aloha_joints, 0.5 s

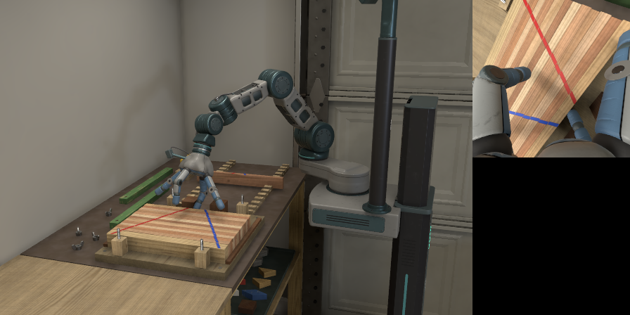R joints 26 -77 32 87 -16 33 163, 487 405 100, 9 48 -87, -15 -86 -49, 94, tips 0 -57 158, 124 0 139, 0 57 158, -124 0 138. Torso joints 582. Base. Camera -253 1742 679, 38 -88 -27, -92 -39 -1
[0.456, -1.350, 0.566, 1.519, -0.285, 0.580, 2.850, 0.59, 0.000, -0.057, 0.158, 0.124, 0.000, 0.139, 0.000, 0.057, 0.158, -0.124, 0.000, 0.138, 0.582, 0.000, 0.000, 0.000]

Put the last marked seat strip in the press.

[0.426, -1.291, 0.526, 1.387, -0.326, 0.995, 2.707, 0.50, 0.000, -0.034, 0.158, 0.123, 0.000, 0.139, 0.000, 0.063, 0.157, -0.124, 0.000, 0.138, 0.583, 0.000, 0.000, 0.001]
